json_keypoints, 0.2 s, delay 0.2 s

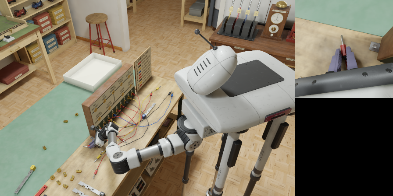R 707 -422 836, 66 -26 -71, -36 -93 1, 14. Base. Camera 716 709 2157, -26 -71 -66, -93 37 -3
{"arm": {"points": [627.5, -390.9, 920.5, 712.6, -406.0, 835.7, 700.6, -437.4, 835.8]}, "base": [0.0, 0.0, 0.000]}

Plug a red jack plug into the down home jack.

{"arm": {"points": [595.8, -353.3, 956.9, 678.4, -374.8, 872.0, 671.3, -393.5, 872.1]}, "base": [0.1, -0.2, 0.000]}
